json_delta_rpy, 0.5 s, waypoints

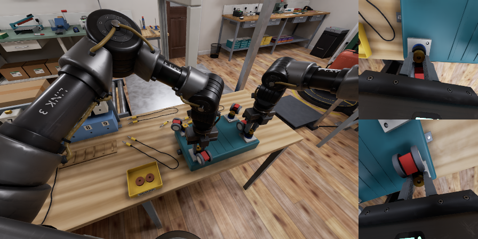R 611 -243 111, 1 0 -100, 36 -93 0, 24. L 465 -13 111, 0 0 -100, 34 -94 0, 24. Base. Camera 131 13 602, 70 11 -70, 16 -99 0

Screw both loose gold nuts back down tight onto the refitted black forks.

{"right": {"position": {"x": -2.8, "y": -5.9, "z": -0.4}, "rotation": {"roll": 0.4, "pitch": 0.6, "yaw": -64.2}, "grip": 0.00}, "left": {"position": {"x": 0.6, "y": 5.7, "z": -0.3}, "rotation": {"roll": 0.0, "pitch": 0.0, "yaw": -58.8}, "grip": 0.00}}
